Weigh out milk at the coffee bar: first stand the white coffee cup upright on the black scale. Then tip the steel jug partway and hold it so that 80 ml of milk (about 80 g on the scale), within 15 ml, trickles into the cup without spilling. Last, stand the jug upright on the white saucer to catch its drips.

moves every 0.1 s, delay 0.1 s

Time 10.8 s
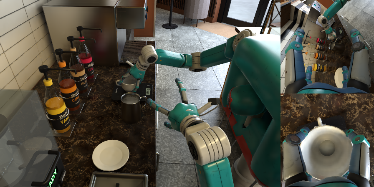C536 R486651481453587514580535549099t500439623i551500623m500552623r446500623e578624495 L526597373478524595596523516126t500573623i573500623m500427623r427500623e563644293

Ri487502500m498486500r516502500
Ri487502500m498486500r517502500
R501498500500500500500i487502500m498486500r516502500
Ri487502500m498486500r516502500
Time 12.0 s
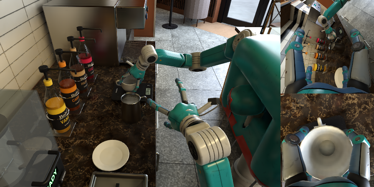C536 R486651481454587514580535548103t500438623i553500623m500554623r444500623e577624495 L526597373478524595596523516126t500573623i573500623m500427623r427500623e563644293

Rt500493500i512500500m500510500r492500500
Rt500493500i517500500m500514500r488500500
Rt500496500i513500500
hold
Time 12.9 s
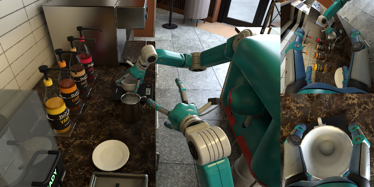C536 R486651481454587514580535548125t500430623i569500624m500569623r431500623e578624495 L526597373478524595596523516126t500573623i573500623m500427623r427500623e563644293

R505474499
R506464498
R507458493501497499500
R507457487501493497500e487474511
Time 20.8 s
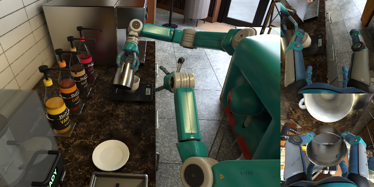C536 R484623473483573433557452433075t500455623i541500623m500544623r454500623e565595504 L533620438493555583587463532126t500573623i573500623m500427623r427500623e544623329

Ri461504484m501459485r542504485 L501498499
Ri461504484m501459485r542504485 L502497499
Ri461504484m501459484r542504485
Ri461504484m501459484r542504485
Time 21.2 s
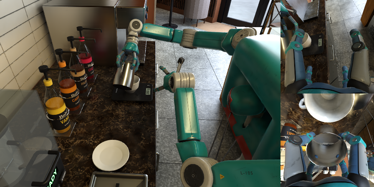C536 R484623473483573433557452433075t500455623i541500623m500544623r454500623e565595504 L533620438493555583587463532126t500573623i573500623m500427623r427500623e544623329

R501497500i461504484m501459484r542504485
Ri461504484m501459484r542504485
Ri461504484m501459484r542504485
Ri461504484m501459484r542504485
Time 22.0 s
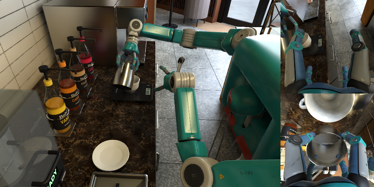C536 R484623473483573433557452433075t500455623i541500623m500544623r454500623e565595504 L533620438493555583587463532126t500573623i573500623m500427623r427500623e544623329

Ri461504484m501459484r542504485
R502497500498500500500i461504484m501459484r542504485
R502497501495499501500i461504484m501459484r542504485
R502498501492498501500i461504484m501459484r542504485
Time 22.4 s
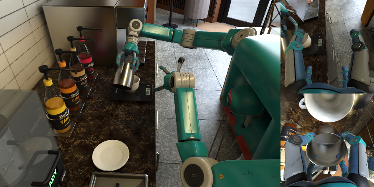C536 R484623473483572433557451434075t500455623i541500623m500544623r454500623e565595504 L533620438493555583587463532126t500573623i573500623m500427623r427500623e544623329

R502501502491499502500i460504484m501459484r542504485
R502502503492500502500i460504484m501459484r542504485
R502501503493500502500i460504484m501459484r542504485
R502499501494500502500t500523495i460504484m501459484r542504485
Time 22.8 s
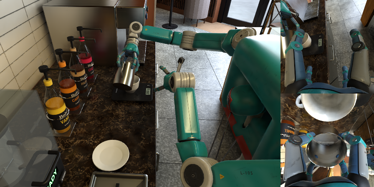C536 R485624473483564425559445440075t500455623i541500623m500544623r454500623e565598503 L533620438493555583587463532126t500573623i573500623m500427623r427500623e544623329

R502500501495500501500i460504484m501459483r542504485
R501499501496500501500i460504484m502459483r542504485
R501499501497500501500i460504484m502458483r542505485
R502499500i460504484m502458483r542505485
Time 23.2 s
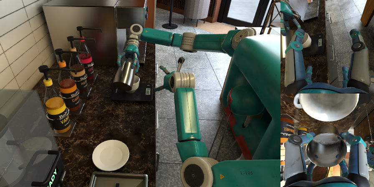C536 R485625474482558421560442444075t500455622i541500623m500544623r454500623e565600503 L533620438493555583587463532126t500573623i573500623m500427623r427500623e544623329

R502499500498500501500i460505484m502458483r542505485
R502498500497500501500i460505484m502458483r542505485
Ri460505484m502458483r542505485
R501498501498500501500i460505484m502458483r542505485
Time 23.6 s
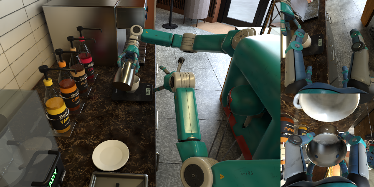C536 R485625474482556419560441446075t500455622i541500623m500544623r454500623e566601503 L533620438493555583587463532126t500573623i573500623m500427623r427500623e544623329

R501498501497500501500i460505484m502458483r542505485
Ri460505484m502458483r542505485
R502498500498500500500i460505484m502458483r542505485
R502498500498500501500i460505484m502458483r542505485
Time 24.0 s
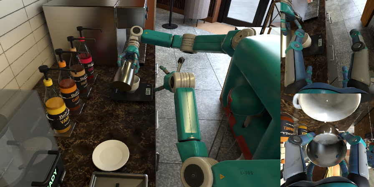C536 R485625474482554418560440447075t500455622i541500623m500544623r454500623e566601502 L533620438493555583587463532126t500573623i573500623m500427623r427500623e544623329

R502498500497500501500i460505484m502458483r542505485
Ri460505484m502458483r542505485
R502498501498500501500i460505484m502458483r542505485
R501498501498500501500t500522496i460505484m502458483r542505485
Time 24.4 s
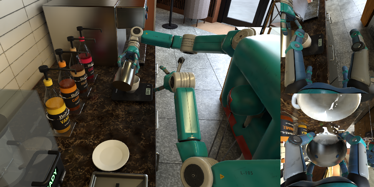C536 R485626474481552417561439448075t500455622i541500623m500544623r454500623e566602502 L533620438493555583587463532126t500573623i573500623m500427623r427500623e544623329

R501498501497500501500i460505484m502458483r542505485
Ri460505484m502458483r542505485
R502498500498500500500i460505484m502458483r542505485
R502498500498500501500i460505484m502458483r542505485
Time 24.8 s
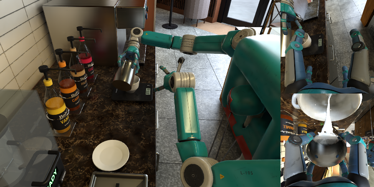C536 R485626475481550415561439450075t500455622i541500623m500544623r454500623e566602502 L533620438493555583587463532126t500573623i573500623m500427623r427500623e544623329

R502499500497500501500i460505484m502458483r542505486
Ri460505484m502458483r542505486
R501499501498500501500i460505484m502458483r542505486
R501499501497500501500i460505484m502457483r542505486
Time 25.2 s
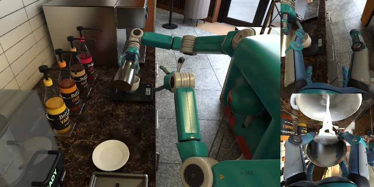C536 R485626475481548414561438452075t500455622i541500623m500544623r454500623e566603501 L533620438493555583587463532126t500573623i573500623m500427623r427500623e544623329

Ri460505484m502457482r541505485
R502498500498500501500i460505484m502457482r541505485
R502498500498500501500i460505484m502458483r541506486
R502499500i460505484m502458483r541506486
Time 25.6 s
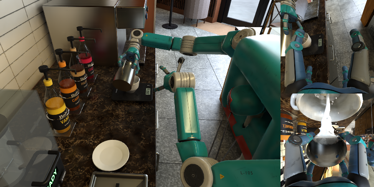C536 R485626475480546413562437453075t500455622i541500623m500543623r454500623e566604501 L533620438493555583587463532126t500573623i573500623m500427623r427500623e544623329

R501498501497500501500i460505484m502458483r541506486
R501498501i460505484m502458483r541506486
Ri460506484m502458483r541506486
Ri460506484m502458482r541506485
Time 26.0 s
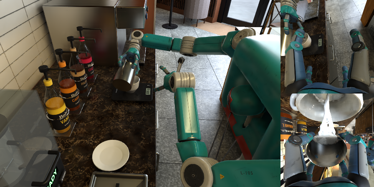C536 R485627475480543412562436455075t500455622i541500623m500544623r454500623e565604501 L533620438493555583587463532126t500573623i573500623m500427623r427500623e544623329

Ri460506484m502458482r541506485
Ri460506484m502458483r541506486
Ri460506484m502458483r541506486
Ri460506484m502458483r541506486
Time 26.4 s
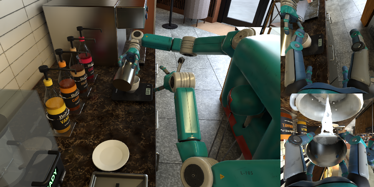C536 R485627475480543412562436455075t500455622i541500623m500544623r454500623e565604501 L533620438493555583587463532126t500573623i573500623m500427623r427500623e544623329

Ri460506484m502458482r541506485
Ri460506484m502458482r541506485
Ri460506484m502458483r541506486
Rt500521496i460506484m502458483r541506486
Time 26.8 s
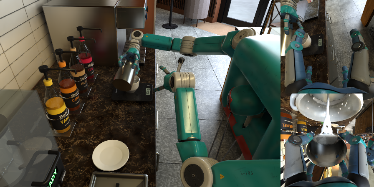C536 R485627475480543412562436455075t500455622i541500623m500544623r454500623e565604501 L533620438493555583587463532126t500573623i573500623m500427623r427500623e544623329

Ri460506484m502458483r541506486
Ri460506483m502458482r541506485
Ri460506483m502457482r541506485
R501496499502500499500i460506484m502458482r541506486
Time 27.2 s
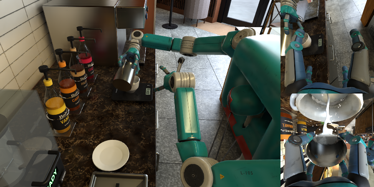C536 R485627475480543412562436455075t500455622i541500623m500543623r454500623e565604501 L533620438493555583587463532126t500573623i573500623m500427623r427500623e544623329

R501493497506500498500i460506484m502458482r541506485
R501490495510500498500i460506484m502458483r541506486
R500490495513500497500i460506483m502458482r541506485
R500490496513500497500i460506484m502457482r541506486
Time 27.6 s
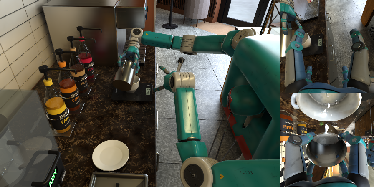C536 R485625474481551416561439449075t500455622i541500623m500543623r454500623e566602502 L533620438493555583587463532126t500573623i573500623m500427623r427500623e544623329

R500491496512500497500i460506484m502457482r541506486
R501493497509500498500i460506484m502458483r541506486
R501494497506500499500i460506484m502458483r541506486
R501495498504500499500i460506484m502458483r541506486
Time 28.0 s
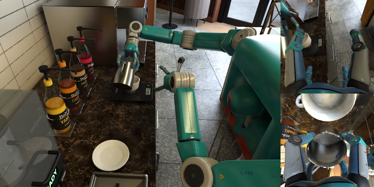C536 R485623473484567427558447439075t500455622i541500623m500543623r454500623e565597504 L533620438493555583587463532126t500573623i573500623m500427623r427500623e544623329

Ri460506483m502457482r541506485
Ri460506483m502457482r541507485
Ri460506484m502458483r541507486
Ri460506484m502458483r541507486
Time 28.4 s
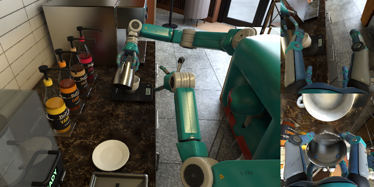C536 R485623473485570430558449436075t500455622i541500623m500543623r454500623e565595504 L533620438493555583587463532126t500573623i573500623m500427623r427500623e544623329

Ri460506484m502458483r541507486
Ri460506484m502457482r541507486
Ri460507484m503457482r541507486
Ri460507484m503458483r541507486
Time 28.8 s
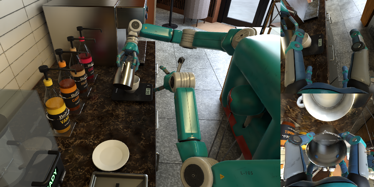C536 R485623473485570430558449437075t500455622i541500623m500543623r454500623e565595504 L533620438493555583587463532126t500573623i573500623m500427623r427500623e544623329

R502497499500500500500i460507484m503458483r541507486
Ri460507484m503458483r541507486
Ri460507484m503458482r541507486
R501498500i460507484m503457482r541507486
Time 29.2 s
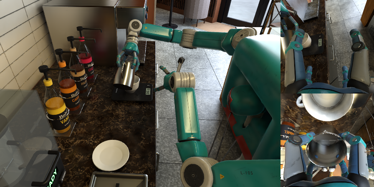C536 R485623472485570430558449436075t500455622i541500623m500543623r454500623e565595504 L533620438493555583587463532126t500573623i573500623m500427623r427500623e544623329

Ri460507484m503458482r541507486
R501497498t500520497i460507484m503458483r541507486 L500499497
R500496491502500500500i460507484m503458483r541507486 L498499489500499500500
R499496482505500499500i460507484m503458482r541507486 L494498478500497500500
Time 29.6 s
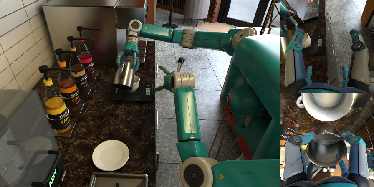C536 R485623472485570430558449436075t500455622i541500623m500543623r454500623e565595504 L533620438493555583587463532126t500573623i573500623m500427623r427500623e544623329

R498496470508500498500i460507484m503457482r541507486e492501494 L490498464500494500500
R497497461510500498500i460507484m503457482r540507486 L485499452500492500500
R494496454512498498500i459507484m503457482r540507486 L483499445500492500500
R493497448514495497500i459507484m503458482r540507486 L482499441500491500500
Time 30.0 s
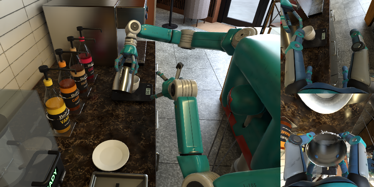C536 R483622461487578439557456431076t500454623i541500623m500543623r454500623e561595502 L528620423487555582584463539126t500573623i573500623m500427623r427500623e544627318

R492498446514492497500i459507484m503458482r540507486 L482499440499491500500e503509452
R492499446514489498500i460507484m503458482r540507486 L482499440499491500500e504506451
R492499448514486499500i460507484m503457482r540507486 L482499441500491500500e508505452
R492500450514483500500i460507484m503457482r540507486 L482499441500491500500
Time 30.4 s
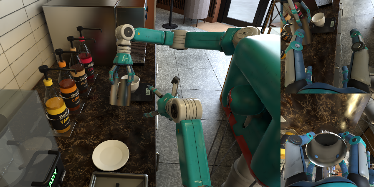C536 R480623441495589454562467429076t500454623i541500623m500543623r454500623e547591490 L520620401477555580579463549126t500573623i573500623m500427623r427500623e545632297

R493500452513482501500i460507484m503458482r540507486 L482498441500491500500
R494500453512482501500i460507484m503458482r540507486 L482498441500491500500
R495500455512482502500i460507484m503458482r540507486 L482499441500491501500
R496500456511481503500i460507484m503458482r540507486 L481499441499491501500
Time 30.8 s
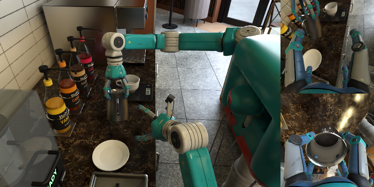C536 R477624418505597476581482443076t500454623i541500623m500543623r454500623e534586470 L511620371465555576570462560126t500573623i573500623m500427623r427500623e552633277

R497501458510481504500i460507484m503458482r540507486 L482499441499491500500
R498501460509480505500i460507484m503458482r540507486 L482498443500491500500
R498501461508480505500i460507484m503458482r540507486 L484498447500491500500
R498501462508480505500i460507484m503458482r540507486 L486498454500492500500
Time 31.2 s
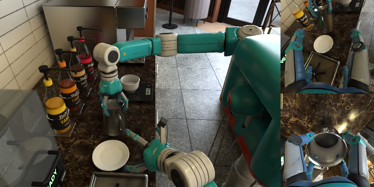C536 R475626400504600494594494467076t500454623i541500623m500543623r454500623e528581450 L502620346455555570562463569126t500573623i573500623m500427623r427500623e562631260

R499501464507480505500i460507484m503458482r540508486 L490499467500495500500e514492480
R500501466506479506500i460507484m503458482r540508486 L494499480500497500500
R500503468504479506500i460507484m503458482r540508486 L497499491
R500505472503480505500i460507484m503458482r540508486 L500498498
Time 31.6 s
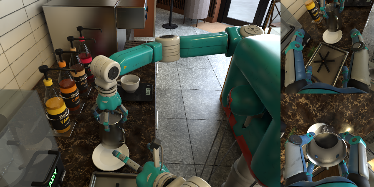C536 R474627385497600505600504498076t500454623i541500623m500543623r454500623e527578433 L497620330450555566556462574126t500573623i573500623m500427623r427500623e568627251

R499507478502482503500i460507484m503458482r540508486
R499509484501484502500i460507484m503458482r540508486
R500510492500490501500i460507484m503458482r540508486
R501510498500496500500i460507484m503458482r540508486
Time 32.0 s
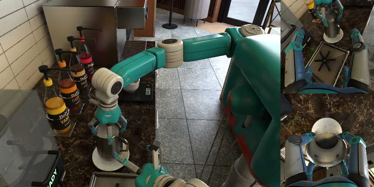C536 R473631375490599506596508526076t500454623i541500623m500543623r454500623e529578424 L497620329449556566555462574126t500573623i573500623m500427623r427500623e568627251

R502505501500499500500i460508484m503458483r540508486
R502500500i460508484m503458482r540508486
Ri460508484m503458482r540508486
Ri460508484m503458482r540508486
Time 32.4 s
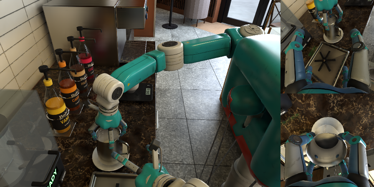C536 R473635374490599506595508530076t500454623i541500623m500543623r454500623e529580423 L497620330449556566555462574126t500573623i573500623m500427623r427500623e568627251

Rt500520497i460508484m503458482r540508486
Ri460508484m503458482r540508486
R502498500i460508484m503458482r540508486
R502500501i460508484m503458482r540508486
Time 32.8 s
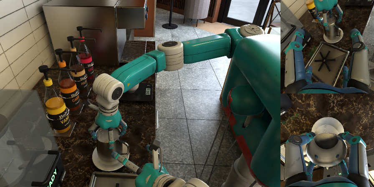C536 R473635374490599506595508529076t500454623i541500623m500543623r454500623e529580423 L497620330449556566555462574126t500573623i573500623m500427623r427500623e568627251

R501502503i460508484m503458482r540508486
R501502503i460508484m503458482r540508486
R502502502i460508484m503458482r540508486
R502502502i460508484m503458482r540508486
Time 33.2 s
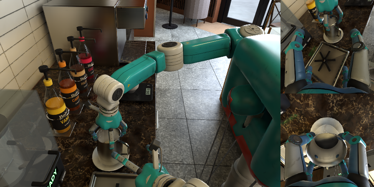C536 R473636375490599506595508529076t500454623i541500623m500543623r454500623e529581424 L497620330449556566555462574126t500573623i573500623m500427623r427500623e568627251

R501502501i460508484m503458482r540508486
R501503501i460508484m503458482r540508486
R502503500i459508484m503458483r540508486
R502497500t500520497i459508483m503460484r540508486
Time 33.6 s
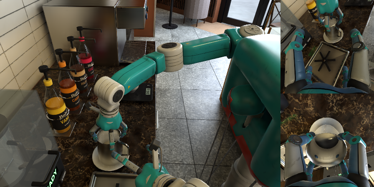C536 R473638376490599506595508529076t500454623i541500623m500543623r454500623e529582425 L497620330449556566555462574126t500573623i573500623m500427623r427500623e568627251

Ri459508484m503460484r540508486
Ri460508484m503458483r540508486
Ri460508484m503459483r540508486
Ri460508484m503459483r540508486
